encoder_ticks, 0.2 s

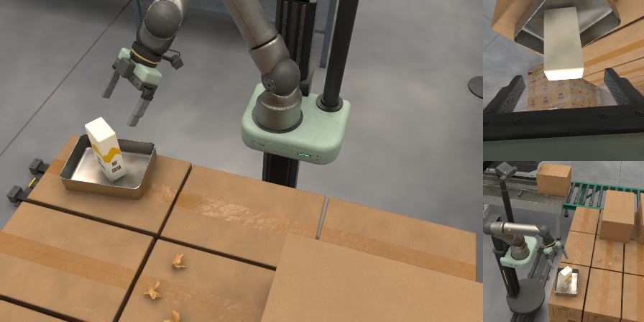R joints 114 38 114 107 -62 61 46, 460 -284 1252, 53 -36 -77, 56 83 0, 110. Torso joints 530. Camera 1160 225 2023, -62 -19 -76, -30 95 0
3345,2479,3345,3265,1347,2737,2574,110,530

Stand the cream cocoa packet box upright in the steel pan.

3379,2483,3405,3258,1368,2779,2563,110,531
